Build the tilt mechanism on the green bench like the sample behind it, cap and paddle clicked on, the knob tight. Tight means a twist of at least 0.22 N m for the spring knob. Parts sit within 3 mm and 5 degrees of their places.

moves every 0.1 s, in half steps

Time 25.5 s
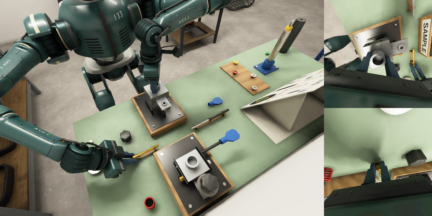C553 R466649301551582526454500589015e375577317 L489616359500600500495500400039e545555408

L499514498
L500514500
L500512500
L500508500
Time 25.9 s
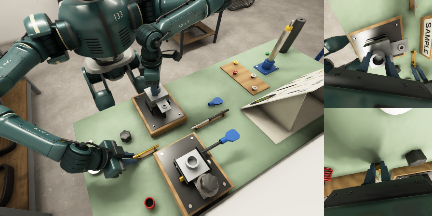C553 R466649301551582526454500589015e375577317 L489619359500600500495500400039e546557407

hold
hold
hold
L500524500
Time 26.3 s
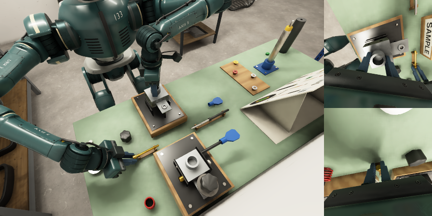C553 R466649301551582526454500589015e375577317 L489620359500600499495499400039e546557407

L500550500
L500558500
L499544498
L500530500
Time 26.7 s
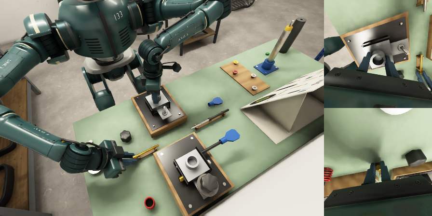C553 R466649301551582526454500589015e375577317 L489631358500600500495500400039e546562405

L500516500
L500506500
hold
hold
L500502500500500500513
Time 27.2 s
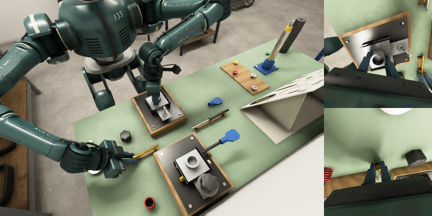C553 R466649301551582526454500589015e375577317 L489633358500600499495500400039e546563404

hold
hold
hold
R500492500 L500490500
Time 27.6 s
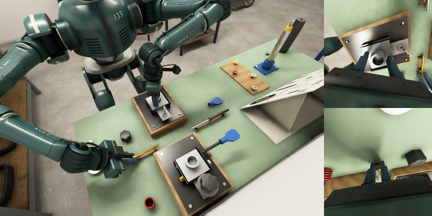C553 R466649301551582526454500589015e375577317 L489633358500600499495499400052e546563404

R500474500 L500474500e496480505
R489450493 L493458495499500503500
R467432480 L474450487500500507500
R440426465 L443458471502500515482
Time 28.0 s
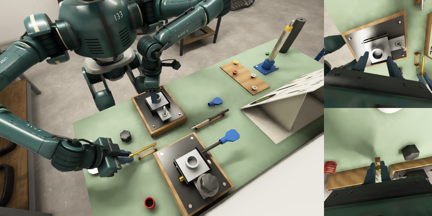C553 R463640300551582526454500589015e371573318 L487626357498600499495499400052e545560405

R416428452500500500500 L409474451502500524500
R400434445 L389492440502500531500
R393438440e445480521 L379502436500500532500e445528433
R401444446 L379508436500500532500e439532436
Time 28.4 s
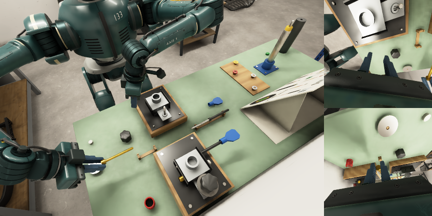C553 R444626289551582526455500589015e359569322 L466622346479598501495500400034e536563392

R414450453 L381510435500500532500e436542438
R434462462 L381516435501500534500e433552442
R456474472 L384520436501500534500e429558446
R475484485 L385528438500500532500e427560455
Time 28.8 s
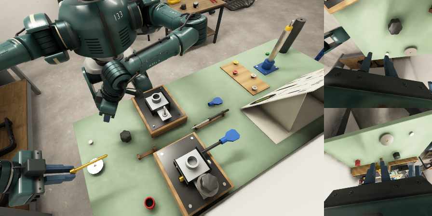C553 R429618281551582526455500589015e354567324 L441625333457590502495500400034e522573380

R489492493 L387538437500500532500
R496498498 L401544446499500531500
L429550462499500526500
L459548478498498517500
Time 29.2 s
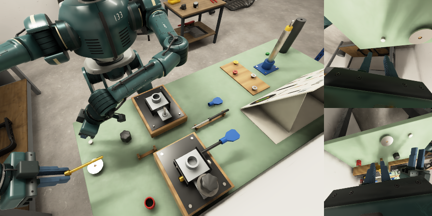C553 R428617280550582526454500589015e354567324 L422634322440580503494500400034e507587374

L482540490
L496528498499500503500
L500514500
L502506499
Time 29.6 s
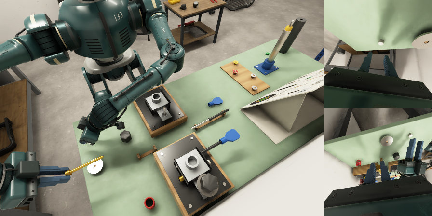C553 R428617280550582526454500589015e354567324 L419640321436577503495500400034e505592374

hold
hold
hold
L502520499
L502538499
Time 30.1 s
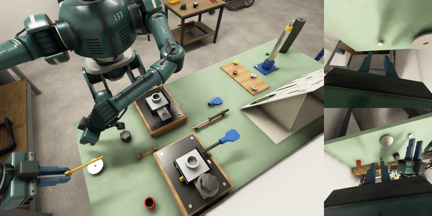C553 R428617280550582526454500589015e354567324 L419641321437577503495499400034e505593374

L502542499500498500500
L501534497
L501524497e496506500
L500516500500500500474
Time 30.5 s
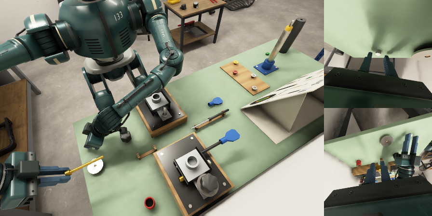C553 R428617280550582526454500589015e354567324 L420649320436577502496500400034e504597374

L500508500
L500508500
hold
hold
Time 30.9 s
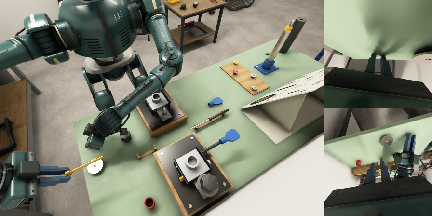C553 R428617280550582526454500589015e354567324 L420650320436577502496499400015e504597374

L500486500
L503464501498502501500
L516434507486514504500
R501500502 L530416515474526503500
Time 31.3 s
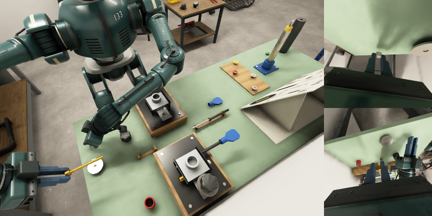C553 R428617280551582526454500589015e354567324 L421643321436577502492496400015e507594374

R506504515501500502500 L548402523463536503500e569454520
R514512531504500502500 L558398528458540504500
R527522558506500503500 L568398532456542505500
R539532583508500502500 L571402535455544503500
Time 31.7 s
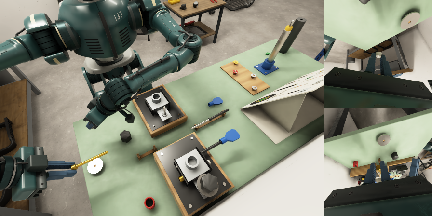C553 R431620286549582528455497589015e352567325 L432623326434575497467467411015e522586380

R548538597509500504500 L572408537455544503500
R549540603510500506500 L576410539454542501500e568476548
R550544605510500506500 L583414539454542501500e565478552
R550542605511500503500 L587422542454542501500e564488558
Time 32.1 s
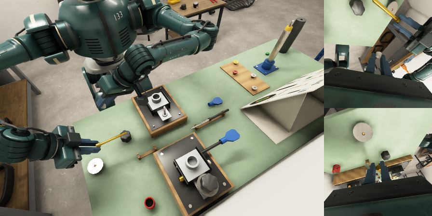C553 R441628307546582533455490589015e351568325 L448604334432573493444442440015e536581390

R550542605511500503500 L592430543453542499500e562500563
R549538603510500506500 L597440547452542498500e562506570
R543536593510500506500 L604458551452542498500e561512576
R535530577 L606476551452540498500
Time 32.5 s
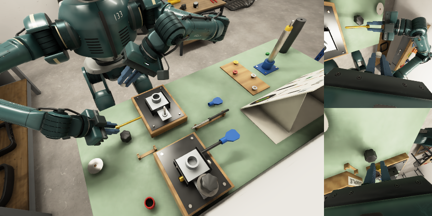C553 R451636328544581539456482588015e357568323 L468591344430571488432429481015e549582404

R525522555505500501500 L609504552452540498500
R518512536 L606532551452540498500
R510506517503500501500 L593562545453540495500
R504504507 L582582538452538493500
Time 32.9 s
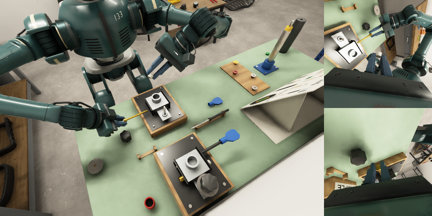C553 R455639337543580541456479587015e362568321 L489596354428568484431433525015e558591423

L568598532452538493500e515550589
R500500500 L558608528450538494500e507544584
L548614523449536493500e500538572
L541614518451536492500
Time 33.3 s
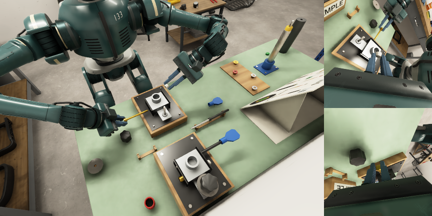C553 R455640337543580541456479587015e362568321 L502618360427565481440451564015e560601441

L531604514456532491500
L524588509461526493500
L516564507471518494500
L509540504481512495500
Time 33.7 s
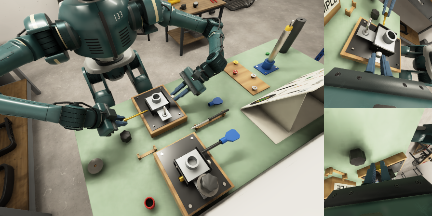C553 R455640337543580541456479587015e362568321 L507636363426563477453475584015e558607449

L505520501491506496500
L503510501496504498500
hold
hold
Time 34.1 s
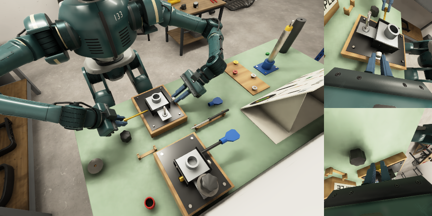C553 R455640337543580541456479587015e362568321 L507639363426564477455479587015e558608450

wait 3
R505498501500498500500
R511498503
R515498505
R516498507
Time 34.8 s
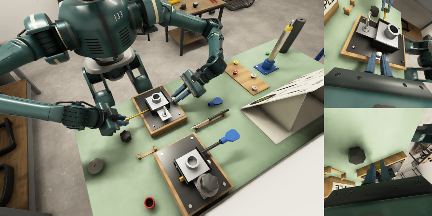C553 R457639337542580542455479587015e364568321 L507639363426564477455479587015e558608450

R516500507
R515500505
R509500504
hold
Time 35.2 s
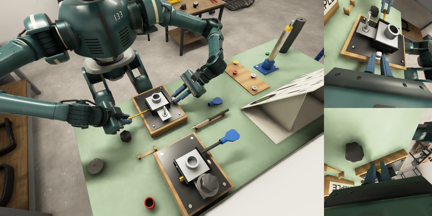C553 R460639339543580542455479587015e367568320 L507639363426564477455479587015e558608450

hold
hold
R518500510
R537500520
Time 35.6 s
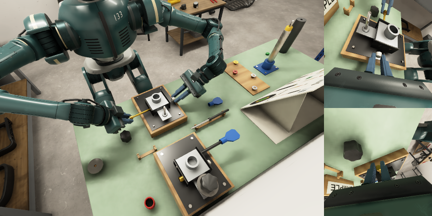C553 R462639340543580542455479587015e368568320 L507639363426564477455479587015e558608450

R549500525
R549500525
R547500526500500500500
R546500524
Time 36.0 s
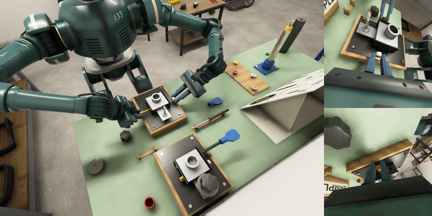C553 R472639345542580542455479587015e378566319 L507639363426564477455479587015e558608450

R540500521
R531500517
R520500511
R514500508
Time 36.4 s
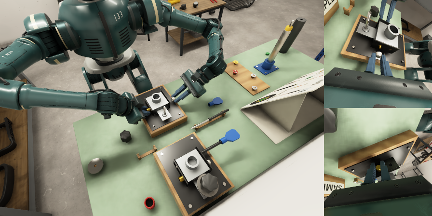C553 R478639348542581541455479587015e386566319 L507639363426564477455479587015e558608450

hold
R503500501
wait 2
R503500501500500500511
hold
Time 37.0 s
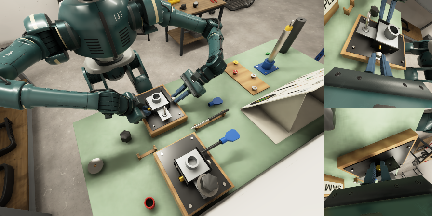C553 R479639348542580542455479587019e387566319 L507639363426564477455479587015e558608450

hold
hold
R496500498495500496500
R490500494485500490500
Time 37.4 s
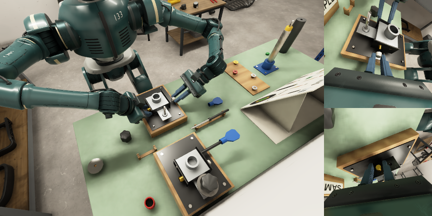C553 R479639348543581541455480587026e386565319 L507639363426564477455479587015e558608450

R485500490478502485500
R485498490477502484500
R489498493483500487500
R494498497492500493500
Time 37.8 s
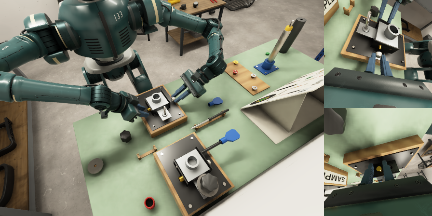C553 R476639347552581528454498589026e382559320 L507639363426564477455479587015e558608450

hold
hold
R500502500500500500481
hold
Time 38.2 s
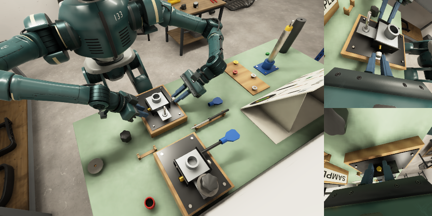C553 R476639346553581527454499589024e382558321 L507639363426564477455479587015e558608450

R500500500
hold
hold
hold
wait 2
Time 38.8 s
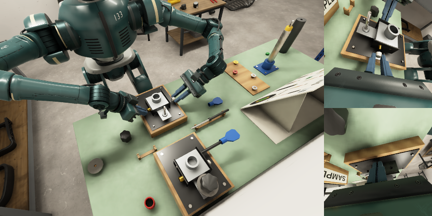C553 R476639346553581527454499589004e382558321 L507639363426564477455479587015e558608450

R504500502 L494500497
R507500505 L488500495500498500500
R506500503 L485500495
L486500492
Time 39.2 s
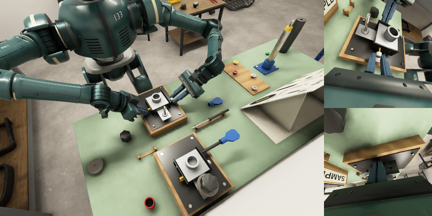C553 R477639347552581527454499589004e383558321 L505639363426564477455479587015e558608449

R503500501 L483500491
L484500493
L491500496
L496500498
hold
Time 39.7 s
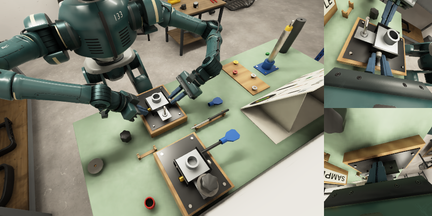C553 R477639347552581527454499589004e383558321 L503639361427564477454479587015e557609447

hold
R510500506 L490500494
R518500508 L483500491
R523498512 L478500490
R527496514 L472500488
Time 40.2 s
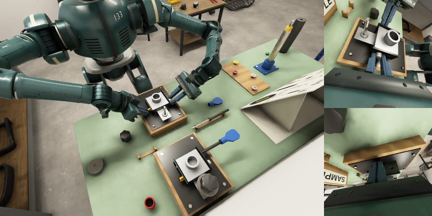C553 R477640347551582527455499589004e385557321 L502639361427565477454479586015e557610446

hold
hold
R518494510 L488500495
R510494506502498492500 L496500500
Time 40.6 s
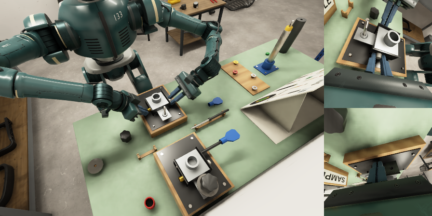C553 R477639347550582526455499589004e385557321 L502639361427565477454479586015e557610446

R505498504 L504500502
R501500502 L510500506
R500500500
R500500500
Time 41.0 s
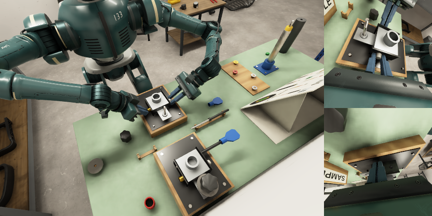C553 R477639347552581527454500589004e383558321 L502639361426563476455479587015e557610447

hold
hold
L512498505500500500512
hold
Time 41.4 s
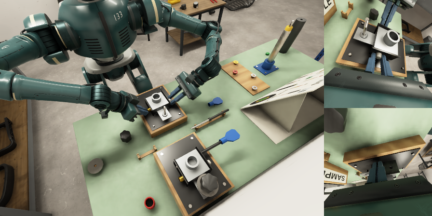C553 R477639347552581527454500589004e383558321 L503639361426563476454479587021e557610447

hold
hold
R496494498 L501494502
R486482492 L505480504
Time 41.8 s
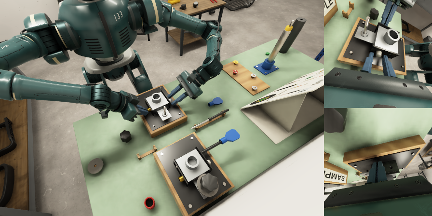C553 R477639347552581527454500589004e383558321 L504639361426563476454479587027e557609448

R479476473490492499500 L519466501500500496500
R484474445471480498500 L537458492499502491500e509472488
R494480415453466499540 L561462478499502482503
R506484388441454502540 L585474464498502476500
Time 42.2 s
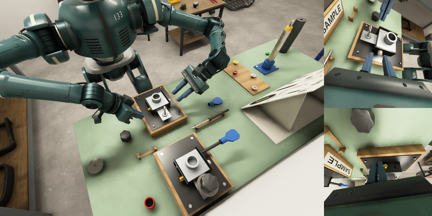C553 R474634336550584519443515581009e378556321 L511631360430568477454482587030e559605446

R511490373436448505540 L602488452498502473500
R517494370436446510535 L606498447498502473500
R518496369436444514500 L606506447499502470500
R518498369437442518500 L606516447499502470500
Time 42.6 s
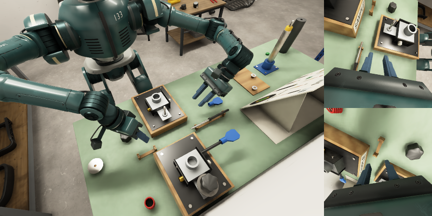C553 R477632310541591497417539540045e383557321 L532630350444580477453492588030e559602436

R519502371439442522500e558504501 L589524455498502473500
R521502370442442527500 L564532467500502479500
R522506371445442532500 L536532482499500487500
R522510371447442536500 L515530494
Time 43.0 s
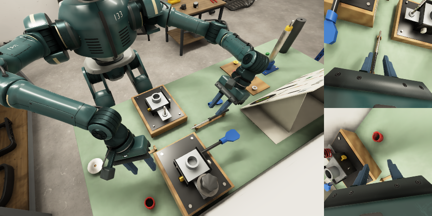C553 R480632283530592474405527487053e396560321 L547635343456587478454499589030e557601428

R520516387453448534500 L502524499
R514522417465460527500 L500514500
R508526451478474518500
R504526479489488509500 L500500500
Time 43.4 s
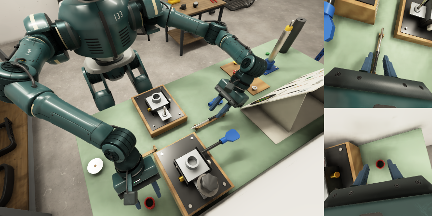C553 R483636265521589459411501455053e408567322 L547639343456587477453500588030e557602428

R501520495
R502512499
R503506501
R501502502
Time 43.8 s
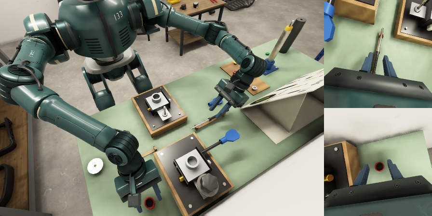C553 R483639264521588458411499454053e409569322 L547639343457587477453500588030e557602428

hold
hold
hold
R500518500 L500520500
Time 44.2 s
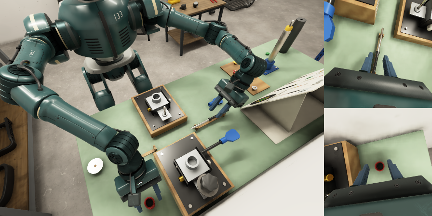C553 R483639264521588458411499454053e409569322 L547639343457587477453500588030e557602428

R497538499500502500500 L500538500501502497500
R497546499 L500544500
R497534499 L500534500
R499522498 L500524500
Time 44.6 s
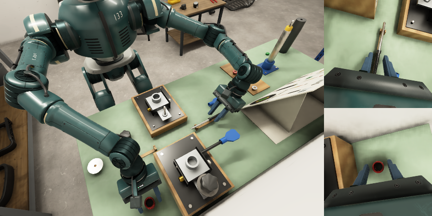C553 R483647264520588458411499455053e410573322 L547647343457588478454500589030e556605428

R499516498500500500469 L500516500500500500470
R500510500 L500510500
R498506501 L500506500
R500504500
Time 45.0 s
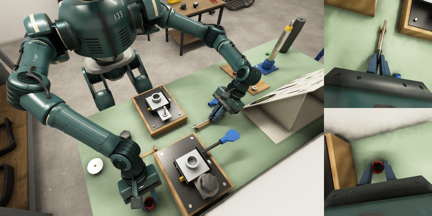C553 R483649264520588458411499455032e410574322 L547649343457588478454500589009e556606428

hold
hold
R500486500
R500464504
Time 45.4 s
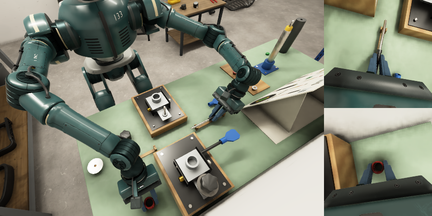C553 R483647264520588458411499455031e410574322 L547649343457588478454500589009e556606428

R505430520502494499500
R509410543502486499500e474434503
R515408573501480502500e471424510 Le503494501
R518422598501478502500e473426513
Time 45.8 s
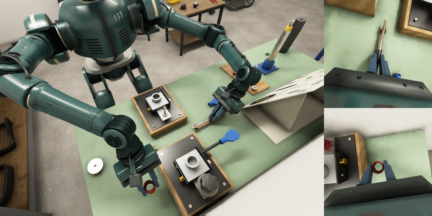C553 R485630275525589461416499446031e405562323 L547649343457588478454500589009e556605428

R521440615503478501500
R522450621503478501500
R524458625501476502500
R525464627500476500500
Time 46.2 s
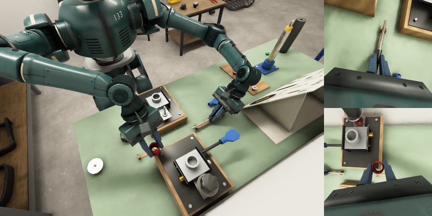C553 R490620300530589465426499433031e402550326 L547649343457588478454500589009e556605428

R525472629500478500500
R526476631502478499500
R526482631500478500500e523464528
R525490627500478500500e530468531
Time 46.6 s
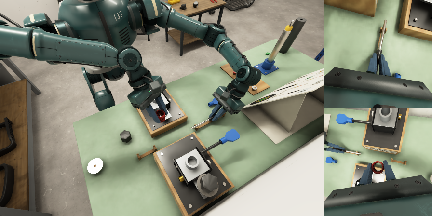C553 R495615327536588470438499422031e404542331 L547649343457588478454500589009e556605429

R521502608500480500500
R514514580502486499500
R509518543501492497500
R505516516
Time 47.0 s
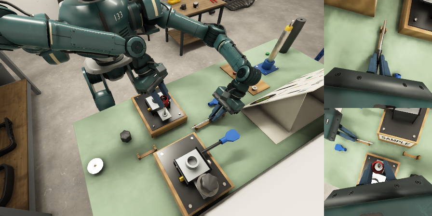C553 R498617341539588474445500417031e410540335 L547649343457588478454500589009e556605428

R500512500
R500508500
R500504500
hold
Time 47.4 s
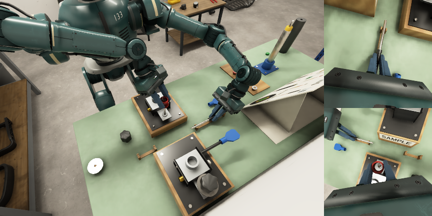C553 R498619341539588474445500417031e410540335 L547649343457588478454500589009e556605429

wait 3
R500512500499500503500
R500526500
R500548500
R500560500
